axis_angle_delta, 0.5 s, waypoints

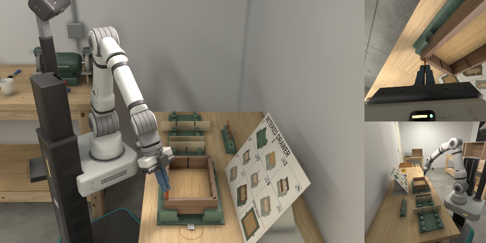R 11 -529 973, 6 -41 -91, 99 14 0, 3. Camera -509 -1266 1717, 55 68 -48, 78 -62 1

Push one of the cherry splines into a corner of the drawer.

position: 0.0 0.0 -3.2; rotation: 1.00 -0.07 -0.04 0.4; gripper: 0.0
